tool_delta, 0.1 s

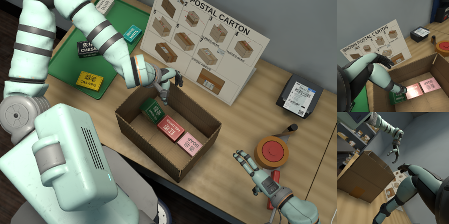R 232 1039 203, -39 81 43, -46 -58 68, 81, tips 13 -31 88, 18 110 90, 4 111 91. L 25 975 428, 21 93 -31, -51 -17 -84, 66, tips 13 0 105, 18 -79 105, 3 -79 105. Base. Camera 1245, 1 94 35, 100 -1 0

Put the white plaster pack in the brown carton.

R500499500t500500501i500500500m500499500 L453479481504500490499t500500500i500500500m500500500 B500500500
